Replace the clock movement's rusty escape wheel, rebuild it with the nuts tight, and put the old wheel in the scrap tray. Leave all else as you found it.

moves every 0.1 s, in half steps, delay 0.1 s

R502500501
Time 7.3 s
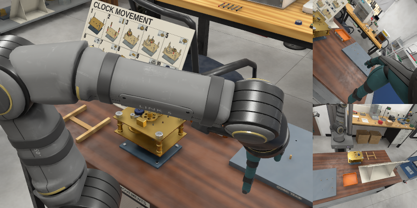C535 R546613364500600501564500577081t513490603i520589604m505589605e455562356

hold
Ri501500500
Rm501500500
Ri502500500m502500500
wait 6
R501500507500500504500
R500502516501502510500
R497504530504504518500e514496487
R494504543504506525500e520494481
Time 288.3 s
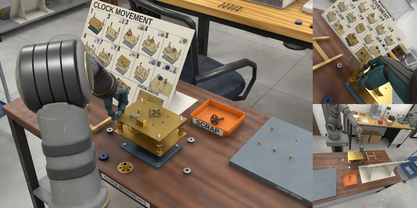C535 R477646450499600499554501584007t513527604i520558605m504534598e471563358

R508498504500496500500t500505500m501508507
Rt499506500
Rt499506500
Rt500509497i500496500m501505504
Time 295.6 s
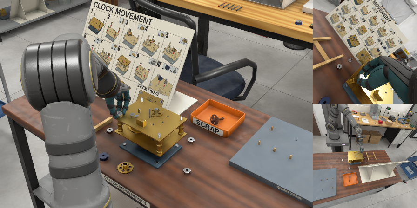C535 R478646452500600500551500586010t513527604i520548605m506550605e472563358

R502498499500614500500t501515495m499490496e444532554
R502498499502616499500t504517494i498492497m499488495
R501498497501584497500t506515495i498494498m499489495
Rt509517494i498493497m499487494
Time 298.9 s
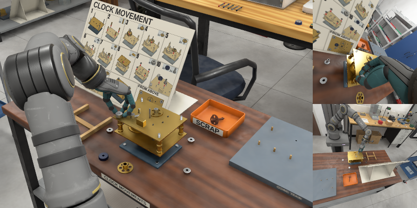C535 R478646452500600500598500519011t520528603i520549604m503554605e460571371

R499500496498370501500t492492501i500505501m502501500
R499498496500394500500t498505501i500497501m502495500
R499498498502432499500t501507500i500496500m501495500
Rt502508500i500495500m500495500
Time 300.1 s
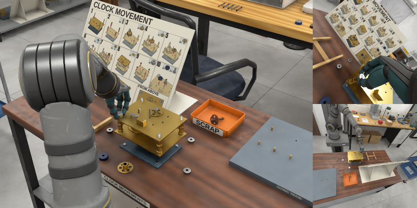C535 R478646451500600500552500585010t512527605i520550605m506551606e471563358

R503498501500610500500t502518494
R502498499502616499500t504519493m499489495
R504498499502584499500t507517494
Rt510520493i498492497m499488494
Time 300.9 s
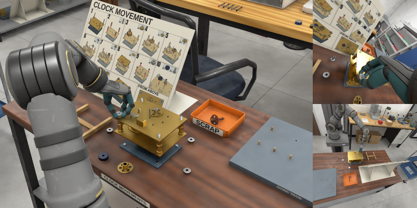C535 R478646451500600500595500530007t507530604i521549605m504549605e462569369

Rt507511497i498494498m500494498
R501498502500498500500t500499500i499500500m501500500
Rt500499500i500501500m500501500
Rt500498500i500502500m500502500
Rt501498500i500502500m500502500
Rt501497500i500503500m500503500
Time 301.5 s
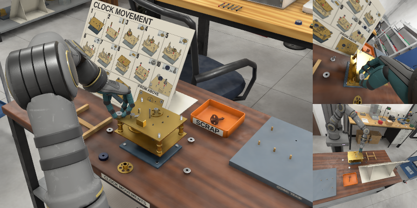C535 R478646451500600500595500531011t506528604i522551606m504551605e462569369

R503490501t503493500i499507499m500508499
R504472499t504494501i499506500m501508500
R498458507500498500500t505496501m501505500
R490458520500492500500m501501500
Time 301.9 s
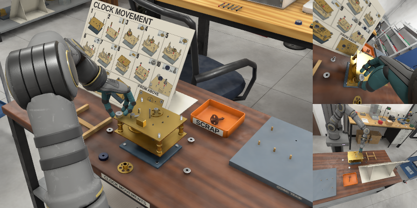C535 R478645452500600500595500531023t508522604i521557605m504558605e462569368

R479486538500482500500m501499500
R469532554500468500500t501500500
R464580560500456500500m500499500
R468614557500450500500t501500500
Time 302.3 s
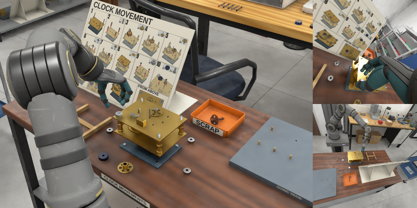C535 R474641457500600500592500539026t512520605i520558606m505559605e462570370

R474618544500452500500
R483602531503462501500
R489572518503474501500
R496540508
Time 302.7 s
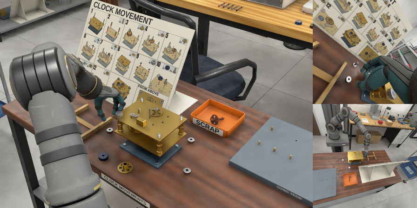C535 R469660465501600499578500562025t513520605i520558606m505558605e459576378

R499516503501494502500
hold
hold
R502498499
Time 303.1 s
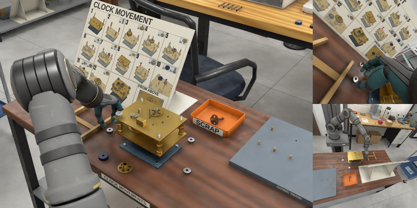C535 R468665467500600500574500567025t513520605i520558606m505558605e459578380

hold
hold
hold
R504498501
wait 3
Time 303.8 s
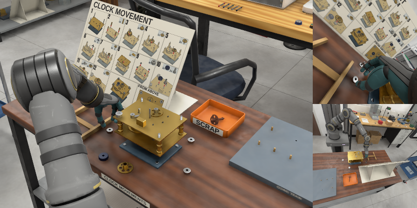C535 R469665467500600500574500567025t513520605i520558606m505558605e459578380

R501514497
R499528496
R499540496
R501538497
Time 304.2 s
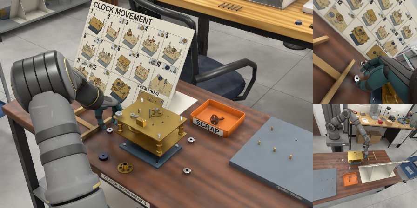C535 R468668466500600500574500567025t513520605i520558606m505558605e458579380

R501526497
hold
R502504499
hold
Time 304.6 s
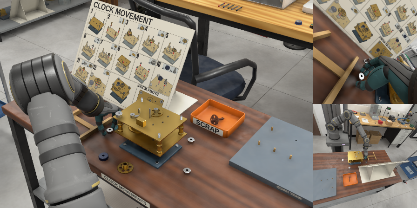C535 R468672466500600500574500567025t513520605i520558606m505558605e457581382

Rt500504500i500496500m500497500
Rt500506500i500494500m500495500
Rt500506500i500494500m500495500
Rt500506500i499494500m500495500
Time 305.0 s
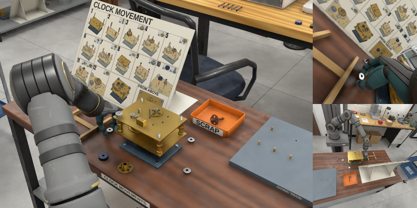C535 R469672466500600500574500567018t513524605i521554606m505555605e457581382

Rt500506500i499494500m500495500
Rt500501499i500499499m500495500
Rm500495500
Rt501508498i499495498m500499499
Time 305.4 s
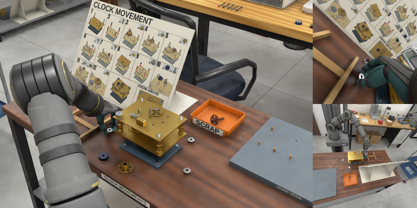C535 R469672466500600500574500567013t512526605i520552606m505550606e457581382

Rt501514497i499492499m500498499
Rt501515497i499492499m500498498
Rm500496498
Rt502512496i498492497
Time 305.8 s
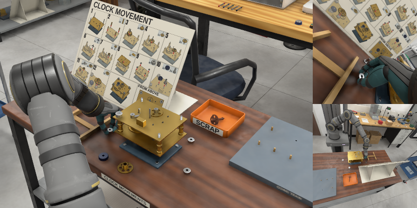C535 R469672466500600500574500567010t512528605i521551606m505551605e457581382

hold
hold
R502480499
R502460499500494500500
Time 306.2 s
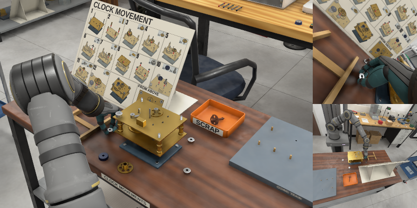C535 R469672466500600500574500567010t512528605i521551606m505551605e457581382

R506442500500474500500
R510434499500448500500
R516430499500422500500
R516428499500406500500
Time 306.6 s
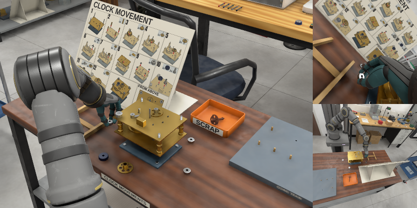C535 R469663466500600500561500579010t512528605i521551606m505551605e461576378

R519428500500398500500t503513496i498491497m500494497
R520428502500398500500t503515495i498490497
R522428503501398502500t503516495m499493497
R522430503501398502500m499494497
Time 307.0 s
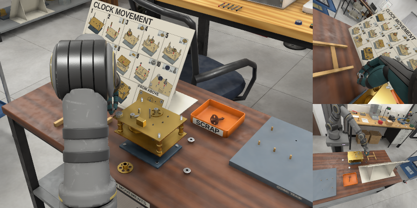C535 R472652466501600499507501600010t512528605i521551606m506550605e477569371

R529436505501398504500
R536446507501398504500
R551462509501398504500
R564478509501396504500
